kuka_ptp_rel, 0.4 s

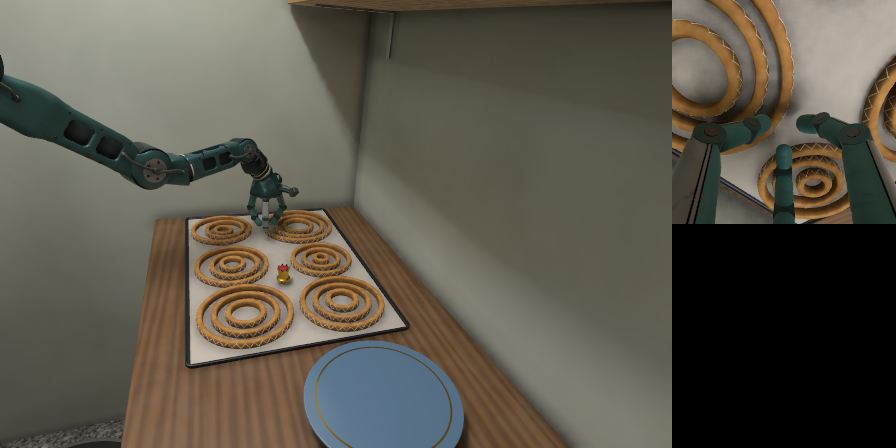R joints -3 45 51 -10 -57 -164, 678 18 47, 0 0 -100, -98 18 0, 31, tips 0 -24 152, 21 12 152, -21 12 152. Torso joints 731. Base. Camera -3 -859 583, 68 60 -43, 68 -73 7

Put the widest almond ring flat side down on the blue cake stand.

PTP_REL {A1 -0.28, A2 0.15, A3 -2.32, A4 -0.73, A5 2.43, A6 0.86}
GRIP(31.8)
